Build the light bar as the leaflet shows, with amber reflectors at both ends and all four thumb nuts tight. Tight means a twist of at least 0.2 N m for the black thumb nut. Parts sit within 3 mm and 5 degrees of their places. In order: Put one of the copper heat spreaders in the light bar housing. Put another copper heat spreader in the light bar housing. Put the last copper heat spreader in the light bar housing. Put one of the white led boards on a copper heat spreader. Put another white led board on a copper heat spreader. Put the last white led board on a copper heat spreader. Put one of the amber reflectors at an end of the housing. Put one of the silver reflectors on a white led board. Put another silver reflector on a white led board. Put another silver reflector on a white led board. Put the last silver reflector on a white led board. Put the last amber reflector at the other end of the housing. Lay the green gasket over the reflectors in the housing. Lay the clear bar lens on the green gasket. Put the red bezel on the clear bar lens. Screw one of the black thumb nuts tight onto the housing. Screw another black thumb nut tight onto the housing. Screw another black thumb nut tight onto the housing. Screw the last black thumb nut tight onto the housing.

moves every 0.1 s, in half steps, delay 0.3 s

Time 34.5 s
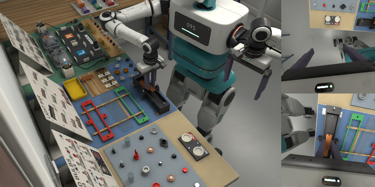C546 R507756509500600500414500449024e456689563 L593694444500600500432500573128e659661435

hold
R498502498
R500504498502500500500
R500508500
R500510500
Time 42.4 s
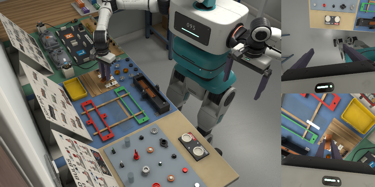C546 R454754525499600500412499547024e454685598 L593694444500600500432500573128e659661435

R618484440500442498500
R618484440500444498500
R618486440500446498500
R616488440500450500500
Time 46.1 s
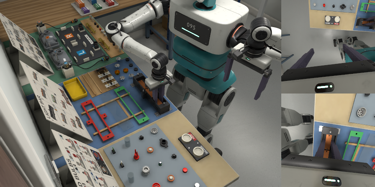C546 R517764492500600500414500449024e464694545 L593694444500600500432500573128e659661434

hold
R500500500500500500510
R500500500500500500504
R500498500
R500474500
R498444500
R485420508498512500500
R464426522498530500506
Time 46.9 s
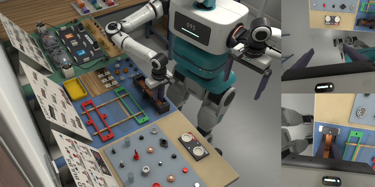C546 R517764492500600500414500449025e464693545 L593694444500600500432500573128e659661435

R432452541500548500500
R405482556502562500500
R394502563502572500500
R392512565500578502500
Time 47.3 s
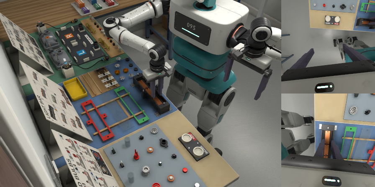C546 R511750496500600499407500462028e458686553 L593694444500600500432500573128e659661435

R392516565500582502500
R394516565502582500500
R392516563502580500500
R392516563502576502500
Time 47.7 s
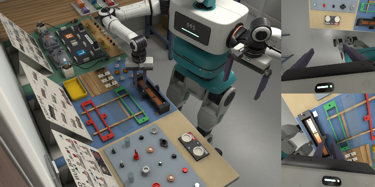C546 R488750509500600499402500518031e453686579 L593694444500600500432500573128e659661434

R400522561500566502500
R411530553500556502500
R439536536500540502500e510498535
R470538517500522500500
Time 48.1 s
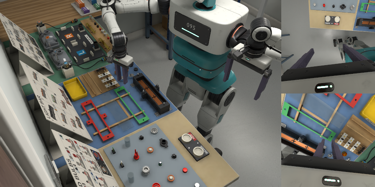C546 R465754523500600500428500570031e455686600 L593694444500600500432500573128e659661434

R488524505500508500500
hold
R500500500500500502500
hold
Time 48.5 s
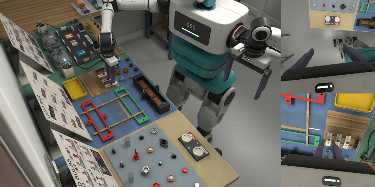C546 R454762530501600500449501586031e456686605 L593694444500600500432500573128e659661434

hold
R500518500
R500532498500502500500
R500530500
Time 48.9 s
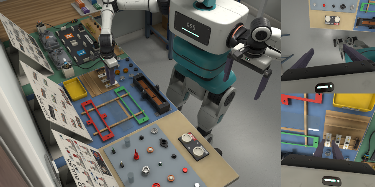C546 R454762530500600500449500586031e456686605 L593694444500600500432500573128e659661434

R500518500
R500510500
R500504500500500500486
hold
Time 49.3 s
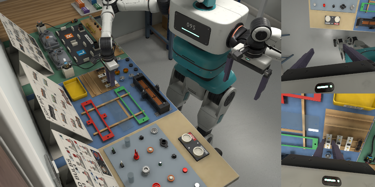C546 R454767530500600500450500587031e456688605 L593694444500600500432500573128e659661434

hold
hold
hold
hold
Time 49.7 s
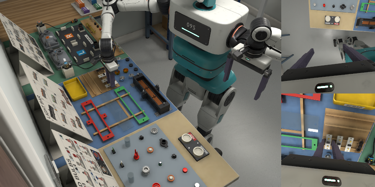C546 R454768530500600500450500587031e456689604 L593694444500600500432500573128e659661434

R500496500
R502476500500498500490
R508452499500490500500
R538444494500464500500
R571446491500434500500
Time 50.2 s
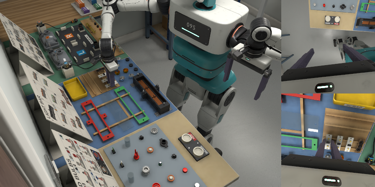C546 R454767530500600500450500586023e456688605 L593694444500600500432500573128e659661434

R593452488502408500500
R601458488502396500500e488484465
R605464485502390498500
R605472487502392498500
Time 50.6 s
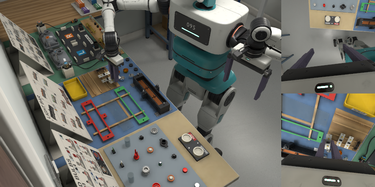C546 R464756529499600499422500563023e455685603 L593694444500600500432500573128e659661434

R601492488500400498500
R591514489500414498500
R560532494502440498500
R526540497500466498500
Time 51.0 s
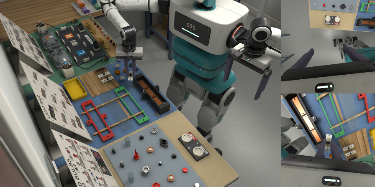C546 R487749526499600500401499486023e453684591 L593694444500600500432500573128e659661434

R506530499500486498500
R500512500
R500502498
hold
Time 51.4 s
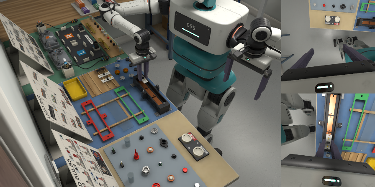C546 R498755525500600500414500449023e453689585 L593694444500600500432500573128e659661434

hold
hold
R500502500498500500500
R500506500498502500500
R500508500
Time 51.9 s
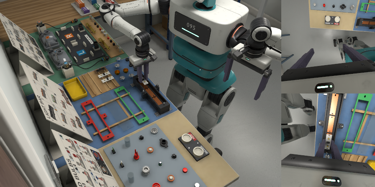C546 R498756524500600500414500449023e453689585 L593694444500600500432500573128e659661434

R500510500
R500510500
R500510500
R500510500
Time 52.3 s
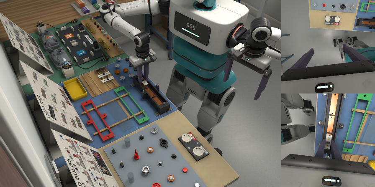C546 R498758524500600500414500450023e453690585 L593694444500600500432500573128e659661434

R500510500
R498510500
R498510500
R500510500
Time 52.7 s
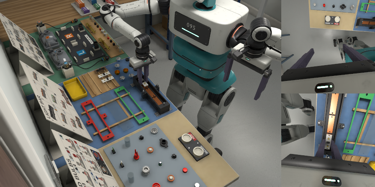C546 R498760524500600500414500450023e453691585 L593694444500600500432500573128e659661434

R500508500
R500508500
R500510500
R500510500
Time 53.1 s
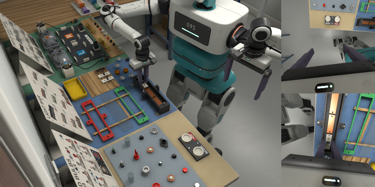C546 R498762524500600500414500450023e454692586 L593694444500600500432500573128e659661434

R500510500
R500512500
R500500500
hold
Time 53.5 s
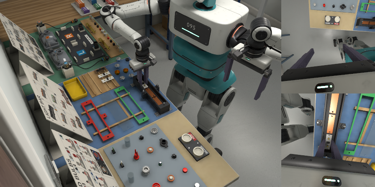C546 R498763524500600500414500450023e454692586 L593694444500600500432500573128e659661434

hold
hold
hold
hold
R500500500500500500510
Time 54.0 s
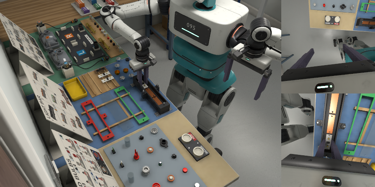C546 R498763524500600500414500450023e454692586 L593694444500600500432500573128e659661434

R500500500500500500504
R500496500
R500468500500496500500
R494438503500490500506
R467420509500468500500
R434440519500442502500
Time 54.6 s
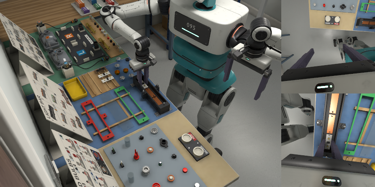C546 R498763524500600500414500449026e454692586 L593694444500600500432500573128e659661435

R412474527500426500500
R405498530500418500500
R405510530500414502500
R405514530500410502500
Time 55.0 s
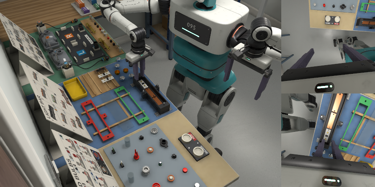C546 R488750527500600500434500425032e454684597 L593694444500600500432500573128e659661435

R403518530500408502500
R399524530500410502500
R399532532500414502500
R424538524500434502500e505496512
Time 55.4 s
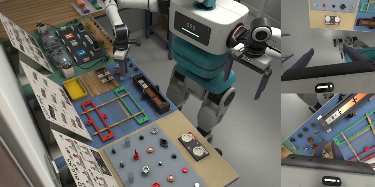C546 R467752534501600499493500400032e457682610 L593694444500600500432500573128e659661434

R459542514500460502500e502502502
R484528504500480502500e500506498
hold
hold
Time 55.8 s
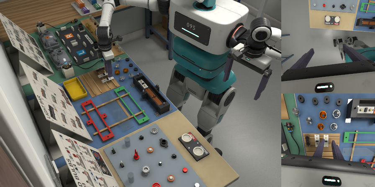C546 R449759540501600500546499411032e459682614 L593694444500600500432500573128e659661434

R500498500
R500502500
R500514500
R498528500500498500500
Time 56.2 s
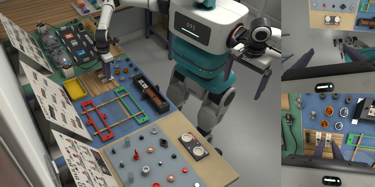C546 R448762540500600500550500414032e459683614 L593694444500600500432500573128e659661434

R498530500
R500522500
R500510500
R500504500500500500486
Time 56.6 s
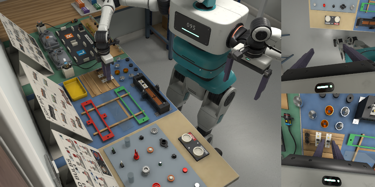C546 R447766540500600500551500414032e459684613 L593694444500600500432500573128e659661434

hold
hold
hold
hold
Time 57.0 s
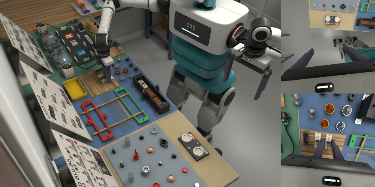C546 R447768540500600500551500414032e459684613 L593694444500600500432500573128e659661434

hold
R500498500
R500480500500502500490
R504458498500504500500
R529452485500518500500
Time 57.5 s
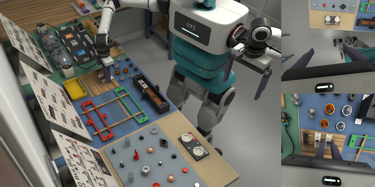C546 R447768540500600500551500414024e459684613 L593694444500600500432500573128e659661434

R561460468500538500500
R588470453502560500500
R603476445502576500500
R607480443500582498500e480508426
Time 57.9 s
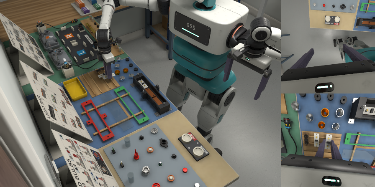C546 R454759537500600499538500407023e458683612 L593694444500600500432500573128e659661434

R603482445498584498500e484506419
R603484447498586498500e487508413
R605482447500586498500
R605484445500584498500
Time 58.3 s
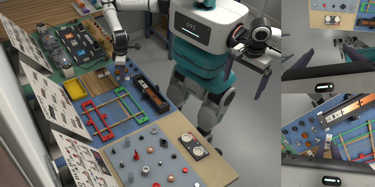C546 R476754525499600500479500402023e454685596 L593694444500600500432500573128e659661434

R603492445500576500500
R590504453498562500500
R557520470498542498500
R527530485498524498500
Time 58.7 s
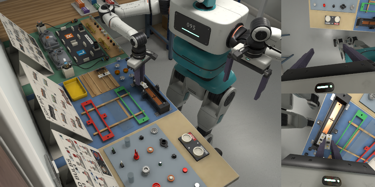C546 R499751513499600501427500432023e454688572 L593694444500600500432500573128e659661434

R510522495
hold
R500502500
hold
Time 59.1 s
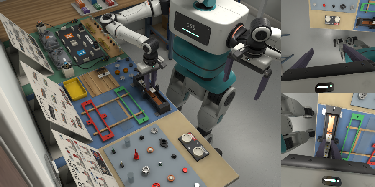C546 R507756508500600500414500449023e456692563 L593694444500600500432500573128e659661434

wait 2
R498502502
R498504502502500500500
R498508500
R500510498
R500510500
